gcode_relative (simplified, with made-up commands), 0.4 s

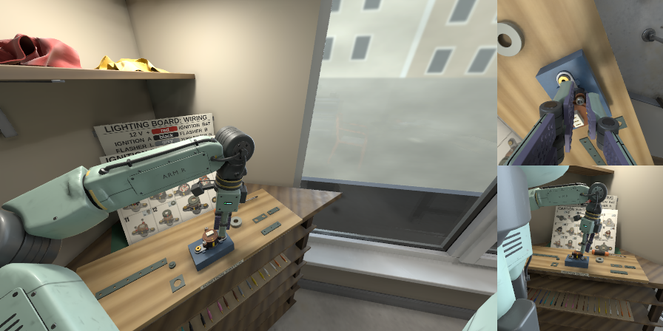R 558 -139 116, 5 17 -98, -94 34 1, 13. Base. Camera 236 -44 485, 77 -43 -47, -48 -87 0

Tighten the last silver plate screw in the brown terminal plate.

G91 G1 X0.4 Y-0.3 Z-4.5 A-0.2 B-0.4 C1.4 S12.6
